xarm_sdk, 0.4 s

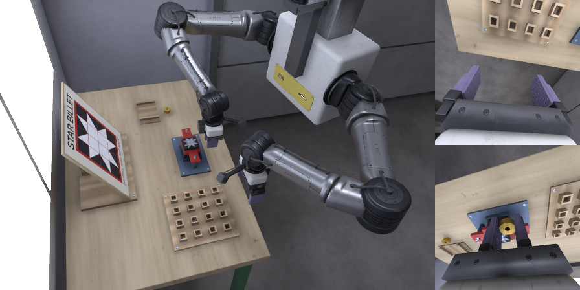R 397 -22 110, 0 0 -100, 31 95 0, 25. L 411 226 158, 0 0 -100, -25 -97 0, 94. Camera 862 683 1034, -38 -55 -75, -86 51 7
right.set_servo_cartesian([397.1, -22.4, 110.2, -180.0, -0.1, 162.0])
right.set_gripper_position(230)
left.set_servo_cartesian([410.5, 226.4, 157.9, 179.8, 0.1, -14.6])
left.set_gripper_position(849)

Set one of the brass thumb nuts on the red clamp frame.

right.set_servo_cartesian([442.8, -15.4, 111.1, -179.9, 0.0, 212.3])
right.set_gripper_position(197)
left.set_servo_cartesian([410.6, 226.4, 158.2, 179.8, 0.1, -14.6])
